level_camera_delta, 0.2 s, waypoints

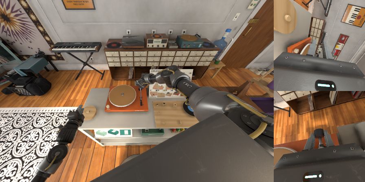R 36 686 713, -1 67 74, 100 0 2, 31. L -405 585 343, -13 25 96, -4 -97 25, 22. Base. Head -24 49. Camera 790, 0 75 66, 100 0 0

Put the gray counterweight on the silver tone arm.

R500500494500501500469 L501500500501501500500 B500500500 E503500
